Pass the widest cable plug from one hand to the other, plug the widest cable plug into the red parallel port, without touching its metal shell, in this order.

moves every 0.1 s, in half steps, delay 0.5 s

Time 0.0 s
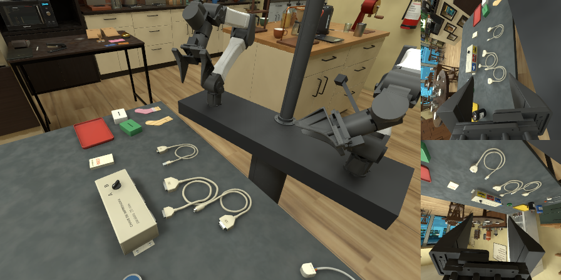C537 R486581446470571436590499456075 L563584380422560518557557559075

hold
R499506494505502495500 L496502499498504498500
R497514482512502486500 L487508496495510495500
R496520468521504479500 L475512491487518494500
R494524456527508474500 L460514488477526495500
R492528447531512473500 L447518483465530497500
R490534441531514473500 L435524481456534500500
R489540437533516475500 L428528478448534505500
R488542433531520479500 L422532479445532508500
R490546427528522484500 L420532479443530512500
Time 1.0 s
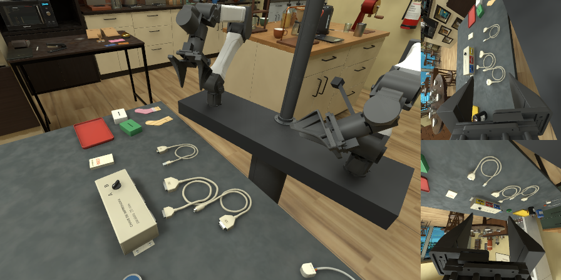C537 R486586441479582448588493453075 L559586380427564523566557549075

R489552425526524486500 L418528477443528514500
R487558419525528490500 L420528475445524514500
R483562411523532495500 L422526477447520514500
R483566406520534497500 L426524480451518513500
R480570402516534500500 L433522483455514512500
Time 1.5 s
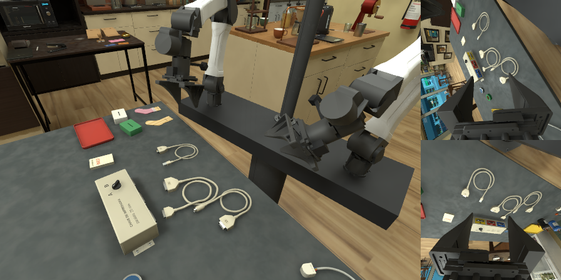C537 R483595427490595471579490440075 L544593376430570516571570508075

R478574404512532502500 L437520485459512512500
R480574414509530505500 L441516486463510509500
R482570428505526505500 L448512487469508508500
R485566437501520506500 L454510488473506508500
R487558451501514506500 L462510491479504507500
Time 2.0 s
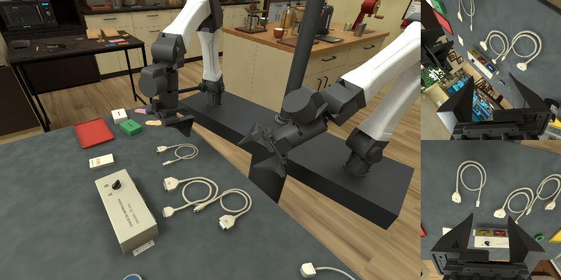C537 R479609407493599492560498420075 L526601371425566500562571465075

R486552462501512504500 L467508493483502506500
R488542473 L473504494486502504500
R493532481498504502500 L477500495488502504500
R496522488 L483496494
hold
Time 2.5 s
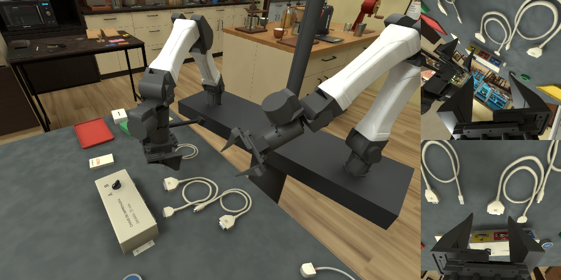C537 R474626388488599499540504409075 L514606368420559487554562443075

hold
hold
R500518502500500502500
R503528504501500504500
R505542507503500506500
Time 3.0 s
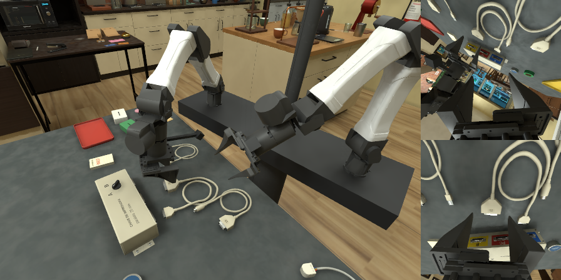C537 R473631384486599498537503407075 L511607367419556484553559438075

R505548505503498506500
R501552504
R499552504
R501544504502498502500
R501536504
hold
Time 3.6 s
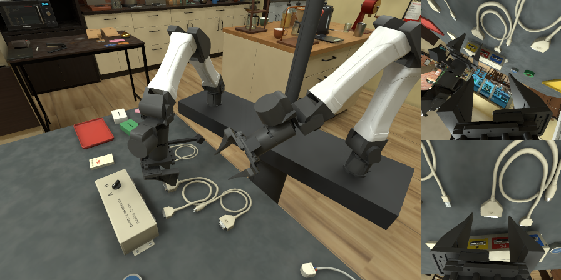C537 R473636384484599498537504407075 L511607367419556485553559438075

hold
hold
R501512506504500499460
R501512506504500499460
R503512506502498500460
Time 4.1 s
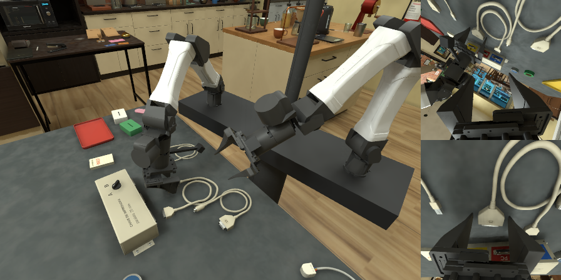C537 R472644384482598497538504407075 L511607367419556485553559438075

R503510504502500500490
R503510504502500500490
R501510504502500502490
R503510504
hold
R501510504502500500500
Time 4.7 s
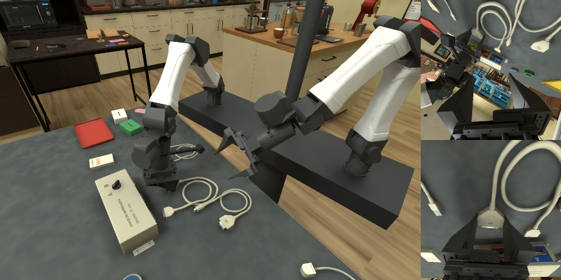C537 R472644384482598497538504407053 L511607367419556485553559438075

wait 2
R501486504500498500500 L477500511498502502460
R500462502498496498500 L459506526498502502460
R501434496487490492500 L439510539498502502464
R498416488474486488500 L428512547499500504500
R494418483466484485500 L422514549
R492436483464482485500 L428518547501502504500
R494456485467482484500 L437522537
R498466488471482484500 L444526530
R499474490476486487500 L455526523
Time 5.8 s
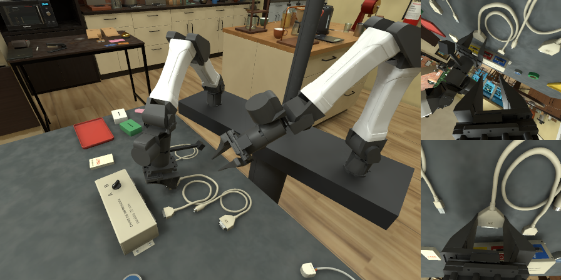C537 R473638384486599493542499409053 L504609373419556485552558437028

R499476492480492491500 L464524517
R499480492487496496500 L473518512
L479514507
hold
hold
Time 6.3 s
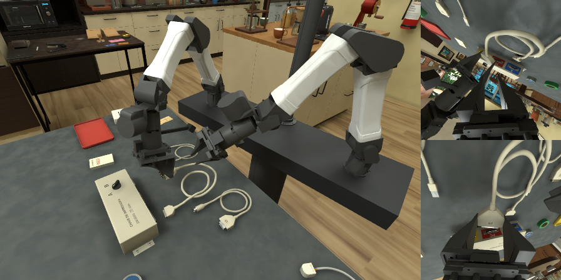C537 R471628381502595468552472419053 L489614382418555486550559437028

hold
L486504502
L480510505501498504500
L475518506
L473522506501498504500
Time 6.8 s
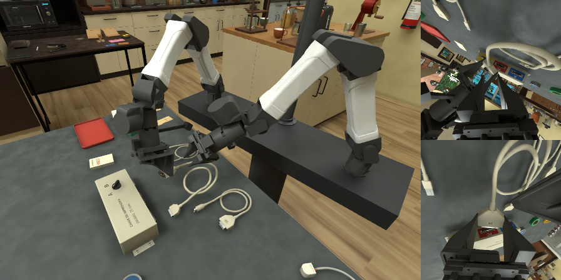C537 R471627381505593464553467422053 L485618384418555486550559436028

L469522506501498506500
L469524506
L473524506
L477522507
L481518507
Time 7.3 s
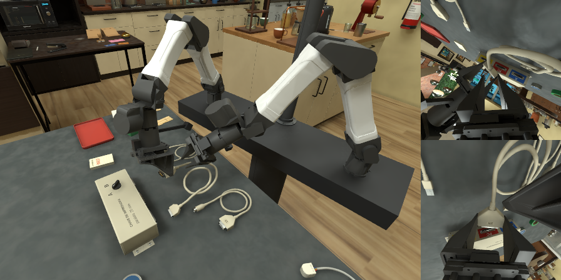C537 R471627381505593464553467422053 L482620385417554486550559437028

L483514506
hold
hold
hold
L492502501500500502472
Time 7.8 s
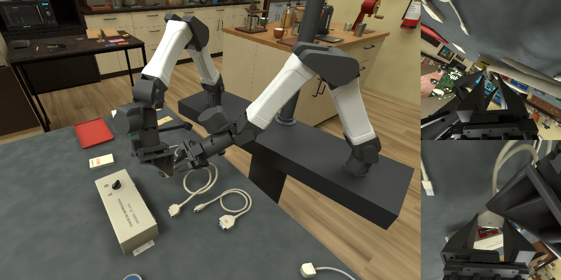C537 R471627381505593464553467422053 L477626386416553486549560437028

hold
hold
hold
hold
hold
hold
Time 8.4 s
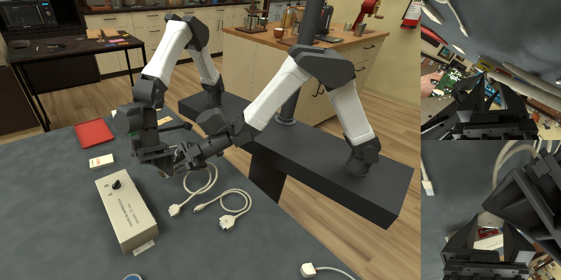C537 R471627381505593464553467422053 L476627386416553486549560437026

hold
R499482494494498499517
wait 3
R493474497
R488458502
R482442505
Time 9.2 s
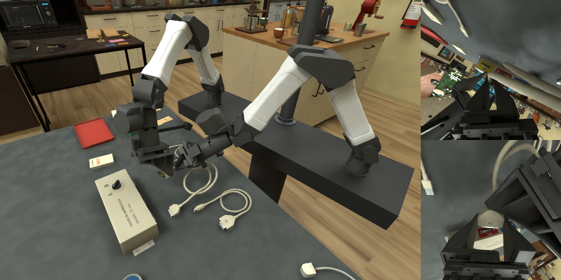C537 R471627381505593464553467422064 L476627386416553486549560437009

R477430507
R471434510493494505500 L493506497507498505500
R467450513490484512500 L491514491516498512500
R467470511485470520500 L486520484523498517500
R469486506482456529500 L482526470529498520500
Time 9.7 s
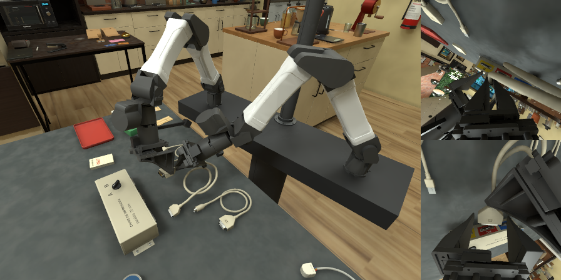C537 R470624382506593463553466422070 L476627386416553486549560437009

R472498504479450535500 L477524465529498522500
R476504501477446538500 L475520467527498520500
R478504501477446536500 L474514473521500517500
R478504499477446536500 L470506476514500514500
R480504499477448536500 L471500478510500511500
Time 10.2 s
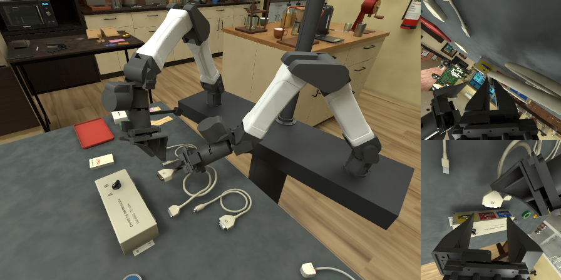C537 R464615384503591458567467433070 L474630385413549491545570444009

R482504499478452533500 L471494480505498509500
R486502498482460529500 L475492483503498510500
R489500495487470520500 L480492487
R493496497492482513500 L486494490
L489492493
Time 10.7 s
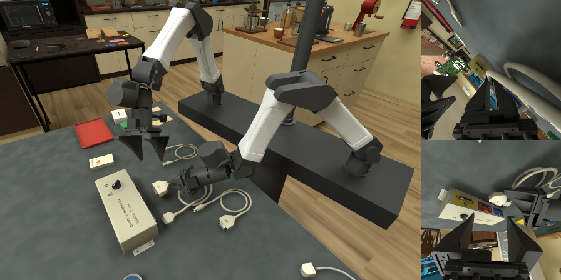C537 R458618384499582443596485476070 L470636378409541498538583459009

R498496500496498503500
hold
hold
R498492500 L485494494
L481496493
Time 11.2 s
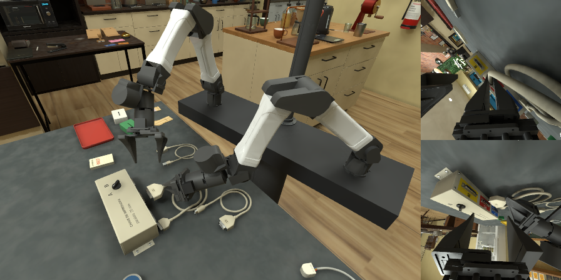C537 R456620384501576435600502503070 L467637376408539498536584460009

L481498493503500506500
L485498492
L487498492
L489496493501498504500
hold
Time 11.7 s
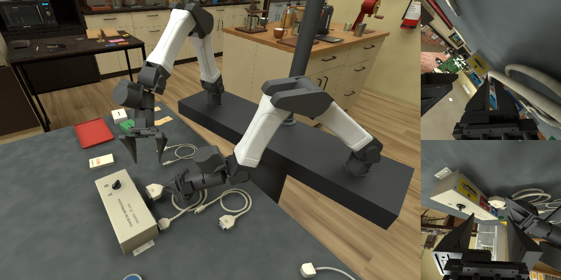C537 R456620384501576435600502503070 L466637375408538498536585460009

L493498495
hold
hold
hold
L491496495
L489500493499500504500
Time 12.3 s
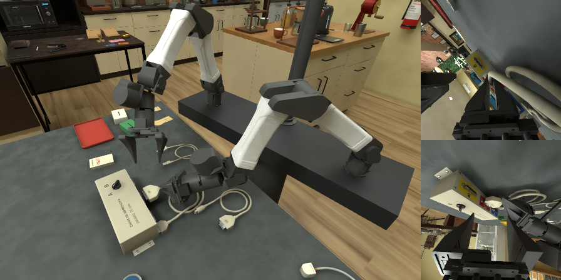C537 R456620384501576435600502503070 L464637374407537498535585461009

L489500492
L491498491
hold
L493494495499500504500
hold
hold
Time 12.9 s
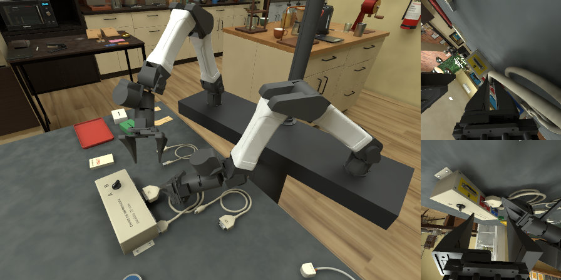C537 R456620384501576435600502503070 L464638374407537498535585461009

L491496493
L488492488499500506500
L479474469496494513500
L468452448493484519500
L458428421488476528500
L448402392485466536500
L441376367482456545500
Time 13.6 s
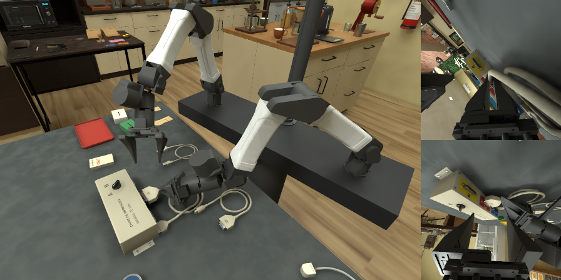C537 R456620384501576435600502503070 L463638374407537499535585461009

L435350340479448553500
L431322310476438562500
L429292282472428573500
L431264253469418581500
L434240231468410587500
L435234228468410589500
L435236230468410589500
hold
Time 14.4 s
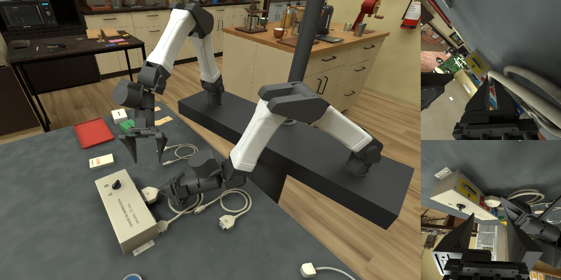C537 R456620384501576435600502503070 L462637371407536496535585461009

L438234232
hold
L439242242468412587500
L441280284472426575500
L444326332478444560500
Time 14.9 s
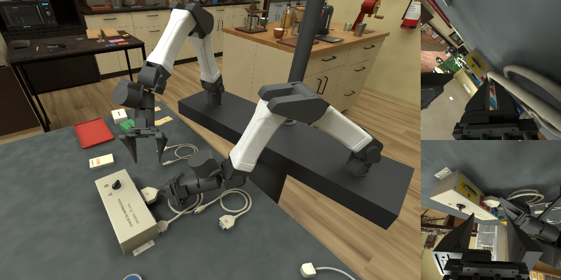C537 R456620384501576435600502503070 L462637370407536495535585461009

L453376379484460545500
L465424426488476530500
L484470476496492515500
L505510522502508500500
L516530544507514491500
L521538551508518489500
L509520523503508495500
L495500497500500502500
L495498493501498504500
L494498499
hold
L494496499
L494496499501500504525
L494496499
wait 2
R498492502 L495496497
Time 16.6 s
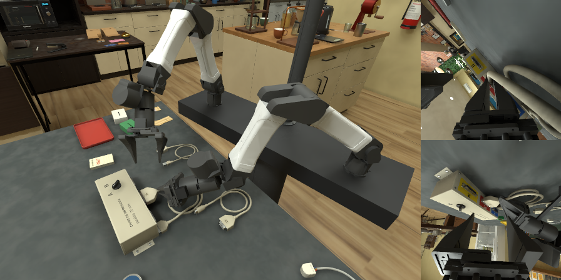C537 R456620384501576435600502503070 L462638373407537499534585460009

R499488508 L503484490
R500484516 L512472482
R502480526 L527454474
R503478534 L536434469499500504500
R503478538 L540424470
R504478540 L543426476
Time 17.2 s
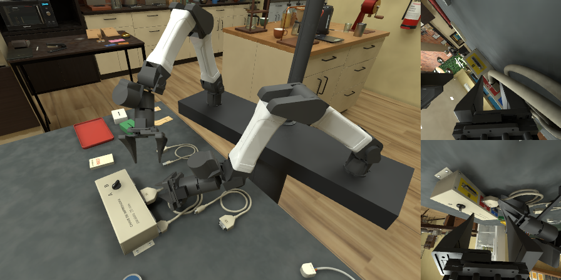C537 R456620384501576435600502503070 L462638373407536499534585460034

R505482538 L546438483
R507484533 L547452487
R506488527 L539464492
R505490522 L532472496
R502494516 L520482497
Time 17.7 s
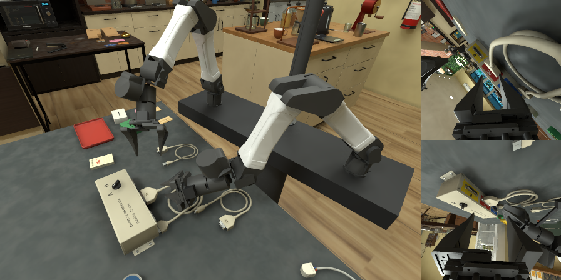C537 R456616390500575434600503503070 L469629367407536498534585461034

hold
hold
R503496506
hold
hold
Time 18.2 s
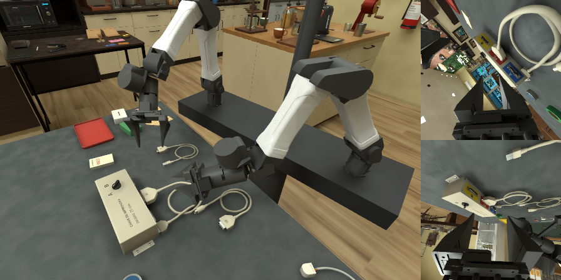C537 R457614396500575434600503503070 L478619364406535498533586460034

hold
hold
hold
hold
hold
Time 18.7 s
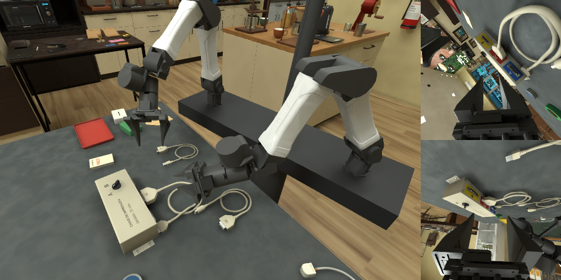C537 R457613397500575434600503503070 L479618364406535498533586460034

hold
hold
hold
hold
hold
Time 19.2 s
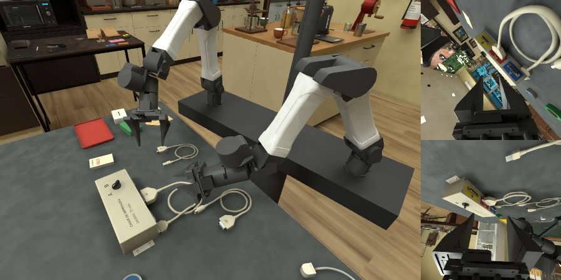C537 R457613397500575434600503503070 L479618364406535498533586460034

done
